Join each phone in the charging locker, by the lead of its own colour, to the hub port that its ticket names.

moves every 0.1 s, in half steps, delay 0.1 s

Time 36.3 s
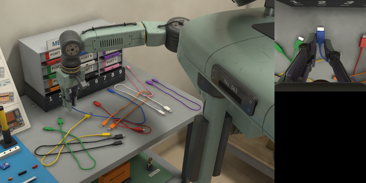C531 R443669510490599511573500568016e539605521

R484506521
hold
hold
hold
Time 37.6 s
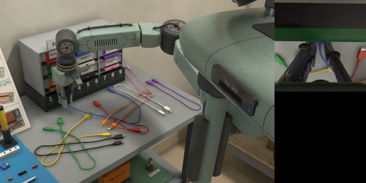C531 R439669516489599511573500568016e535607521

R493500509
R493502509
R491502511
R489502513
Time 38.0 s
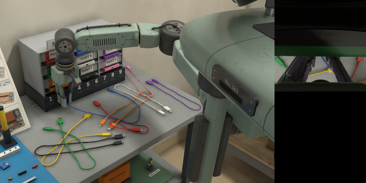C531 R438669517490599510573500568016e534607520

R487502515
R485502517
R485504515
hold
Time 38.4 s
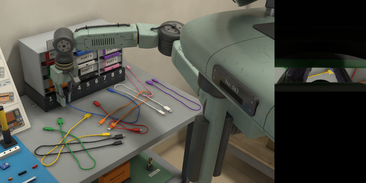C531 R437669518490599510573500568016e533608520

R487502515
R498502500500500498500
R500502500
hold
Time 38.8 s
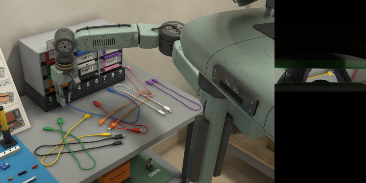C531 R437670518488599512573501568016e534608521

R498502500
hold
hold
R500500500
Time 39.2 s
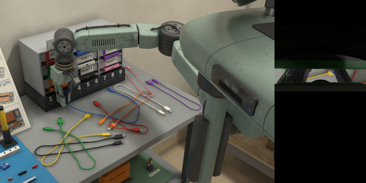C531 R436670518489599512573500568016e533608520

hold
R500500500500500500500
hold
R500500500500500498510
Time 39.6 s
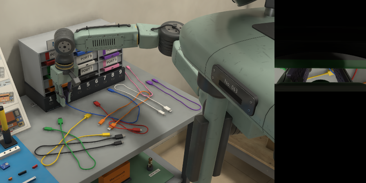C531 R437670518489599512573500568016e533608520

R500500500500500500508
hold
hold
R502498498
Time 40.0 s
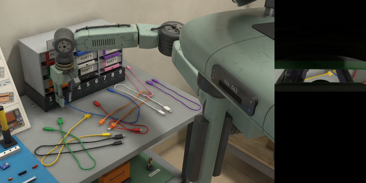C531 R436669518489599511573500568024e533608520

R504486496
R513472489500500500497
R534458469
R553452462500498500500
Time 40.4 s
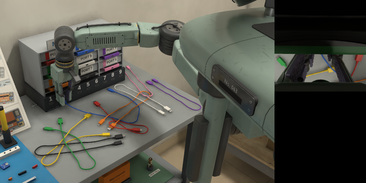C531 R438667517489599511573500568021e534607520

R570456492500494500500e567466511
R577466536500490500500
R578480570500488500500
R573490586500486500500e584508515
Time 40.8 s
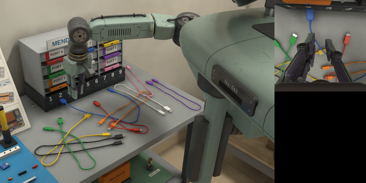C531 R451657516488599512570500571021e548601523

R570496593500486500500e579512512
R570502593500486500500e573514508
R570516591502486500500e567522507
R565528585502488500500e559526505
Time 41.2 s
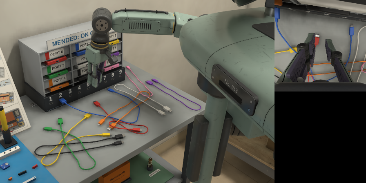C531 R467656535486599510562501578021e565603526

R550534568500492500500e546524502
R536534549500496500500
R523526530
R511514515
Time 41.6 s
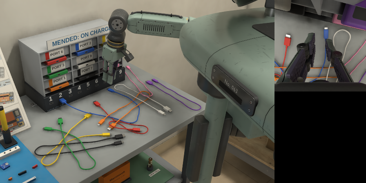C531 R478663550485598509557501582021e576609526

R504506506
hold
R500500500
hold
R500502500500498500497
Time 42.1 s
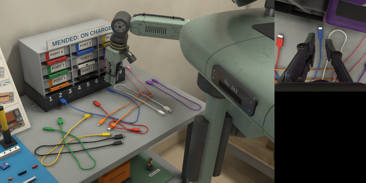C531 R480665552485598510557500582021e577610526

R500512500
R498526500500498500500
R498544500500496500500
R498552500
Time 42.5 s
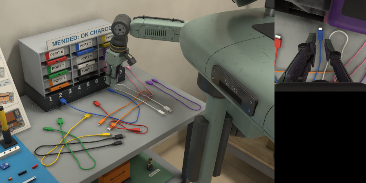C531 R480669552485598509556500583018e577612527

R500542500
R500524500e502502500
R500510500e500498500
R500504500
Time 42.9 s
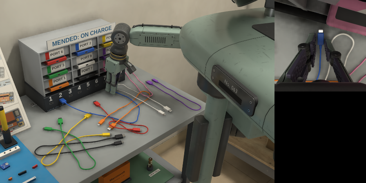C531 R479676552485598509555500584018e577616527

hold
R500502500502500500482
hold
hold
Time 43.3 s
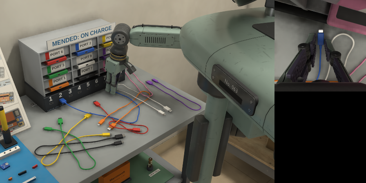C531 R479676552485598510555500584017e577616527

hold
hold
hold
hold
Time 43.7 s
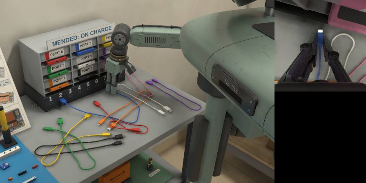C531 R479676552485598510555500584012e577616527

hold
R500488500500498500500
R502472500500492500500
R505448492500476500500
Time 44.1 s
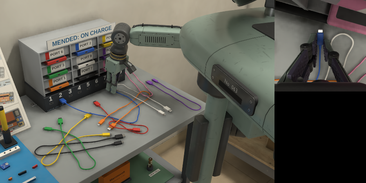C531 R479675552485598510554500584012e577616527

R511432481500458500500
R518432470500444498500e519474492
R521438462498434498500e523480492
R525448456498430500500e524492494
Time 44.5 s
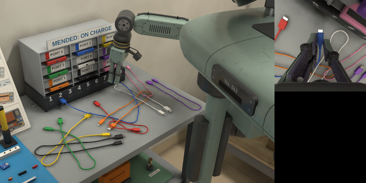C531 R482661547483598505523499597012e580611526

R528456452498424500500e526502496
R532466447500422500500e524504496
R532474447500422500500e516512499
R532480447498420498500e514512499
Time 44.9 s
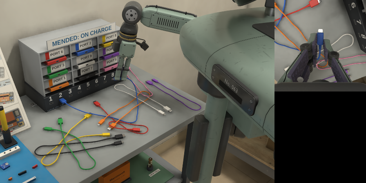C531 R489652536483598495468499595012e586610525

R534486447498418498500e514514499
R536496449498420500500e512524501
R538506451500420500500e516518499
R540516453500420498500e520498494
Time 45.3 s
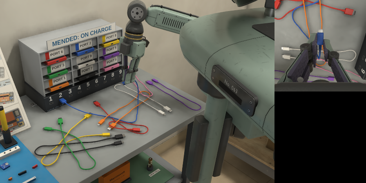C531 R496650525489598486420499559012e589614525

R541524457500422498500e518496495
R541530459498422500500e519492492
R543536460498422500500e523500492
R543538462498426500500e521502492
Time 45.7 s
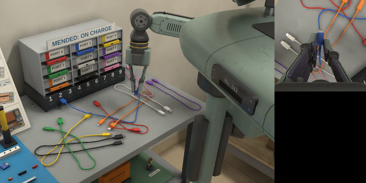C531 R505656516499599483400500505012e594614523

R545544462500426500500e523502492
R545550464500430498500e524512494
R542554471500438498500e520530496
R530558479498450500500e514540499
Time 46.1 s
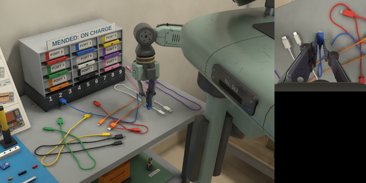C531 R515666508509598485411500454012e599615522

R517554489498466500500e508534501
R508540495500482500500
R502524498
R500508500
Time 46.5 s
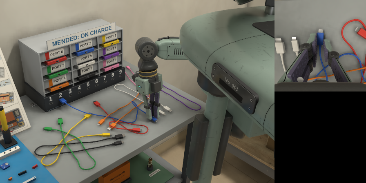C531 R518676506512598486424500435012e601622522

hold
hold
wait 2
R500500500500500500510
R500500500500500500508
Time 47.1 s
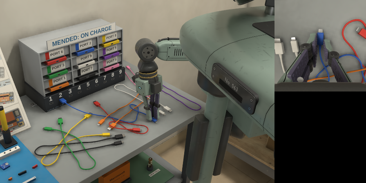C531 R518676506511598487424500436012e601623522

hold
hold
R500498500
R498488502
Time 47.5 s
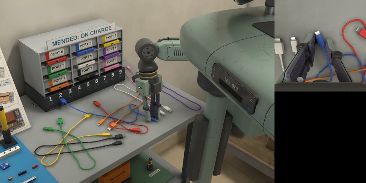C531 R518676506511598487424500436022e601623522

R496472504e496458496
R487448509500506500500e490430495
R475430514500518500526e482436497
R465434519500546500500e480454500
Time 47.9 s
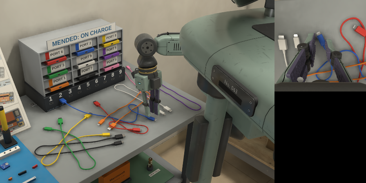C531 R517670507511598486422500437020e600615521

R459452519500572500500e484460497
R455466518500586500500e488460495
R457476516500588500500e491464493
R459484515500590500500e493468493
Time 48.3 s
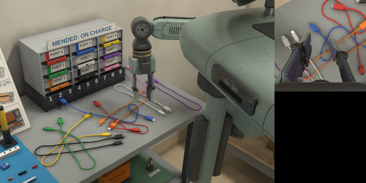C531 R508659511504598483402500478042e596605521

R459492515500588500500e495466490
R461494513500588502500e496478494
R461496515502590502500e494496500
R463498513500588500500e490504505
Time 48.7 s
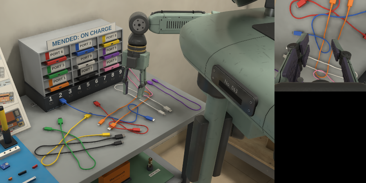C531 R500656514493598484410500543046e594598519

R463500513500590500500e484504505
R461500513500592500500e480500506
R461500511500588500500e477500508
R459502511502590500500e469496509
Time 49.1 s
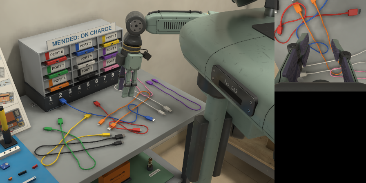C531 R492656517485599492455500590046e591599520

R459506513502592500500e463498509
R457508514500592500500e455500510
R455510514500588500500e447506512
R451516514500588500500
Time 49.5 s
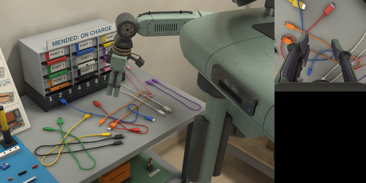C531 R482657519483599504521500598046e583599522

R449524514500584500500e432500508
R455526516502566502500e441520511
R461526513502546502500
R473520510500524500500
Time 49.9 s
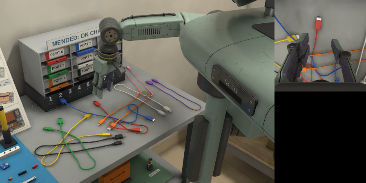C531 R472661523488599512572500570046e569600525

R482512505500508500500
R492506503
hold
hold
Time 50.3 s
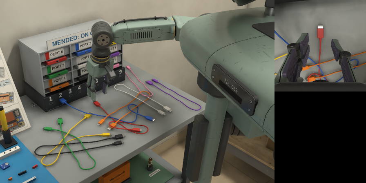C531 R468665524490599514579500562046e564602525

hold
R500512500500500500478
R500526500
R500544500500498500500
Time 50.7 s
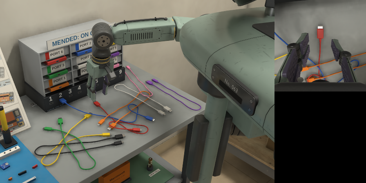C531 R468666524490598514579500562044e564603525

R500550500
R500542500
R500526500
R500512500
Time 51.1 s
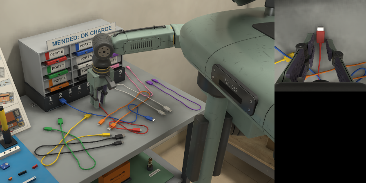C531 R468676524489598514578500562024e564608527

Re500492498
hold
R500502500500500500476
hold
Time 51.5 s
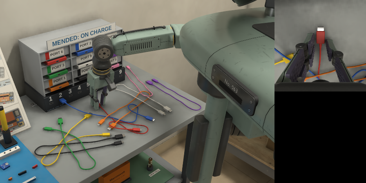C531 R468676524489598514578500562024e564608527

hold
hold
hold
hold
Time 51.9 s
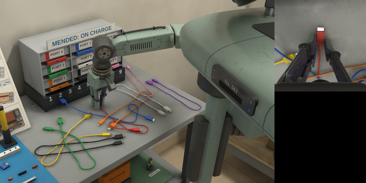C531 R468676524489598514578500562016e564608527

hold
hold
R502486502
R504468504
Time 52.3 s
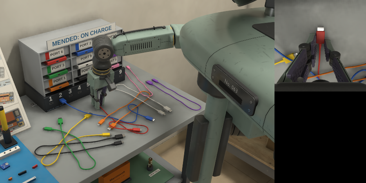C531 R468676524489599514578500562016e564608527

R521448510500496500500
R538442525500494500500
R540466551500490500500
R530496570498488498500e532506499
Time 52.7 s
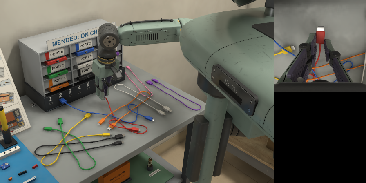C531 R473666528488598514576500565016e569604526

R498518570
R470524557
R469518535
R480506520
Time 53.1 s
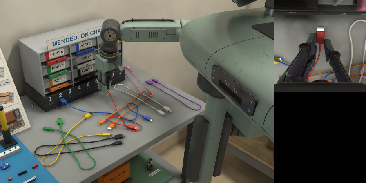C531 R472669542489599511573500568016e570608526

R491500509
hold
hold
hold
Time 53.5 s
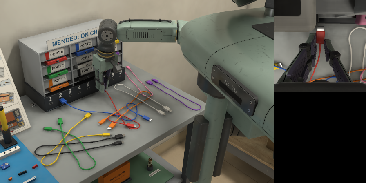C531 R470669543489599512573500568016e567609527

R500500500500498500500
R496502504500496500500
R495502506500496500500
R493500507
R493500507
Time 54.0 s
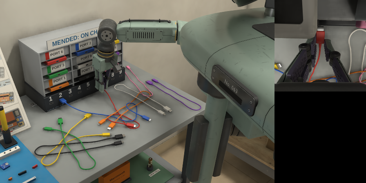C531 R470670544489599512572500570016e566609527

R493500509
R493500509
R491502509
R491502509
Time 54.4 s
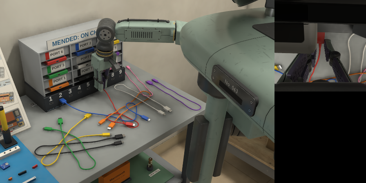C531 R469669545489599512572500570016e565610527

R489502511
R489502511
R489502511
R487502513e494496498
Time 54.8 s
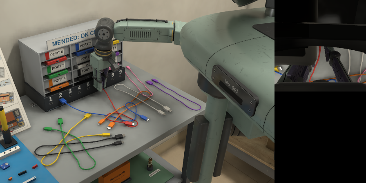C531 R468669546490599511572500570016e564610527

hold
hold
R487502513
hold
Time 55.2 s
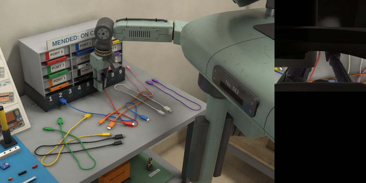C531 R468669546490599510572500570016e563609527

hold
R493500507
R498500502504500504510
R500500500504500504508
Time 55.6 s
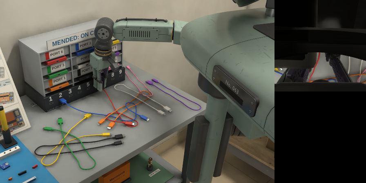C531 R468669547490599511572500570017e564609527

hold
hold
R500498500
R504488498
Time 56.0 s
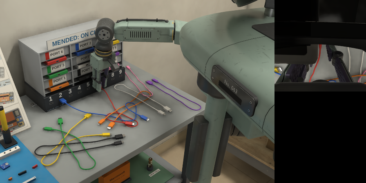C531 R467669546489599513572499570024e564609527

R509474489500500500522
R526462472500502500500
R538454453500510500500e539464491
R531458435500534500500e523452486
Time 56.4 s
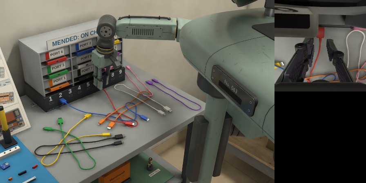C531 R470665544488599513572500569029e567607526

R510466423498560500500e495460488
R484478423498574500500e457484495
R466486431500578498500e431488496
R460496431500580498500e421482490
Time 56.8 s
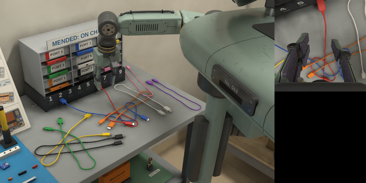C531 R473657529493598516593500538046e567599524

R458502431500584500500e420476484
R458514433500580500500e422484482
R461526435500574500500e424494482
R465532445500554500500
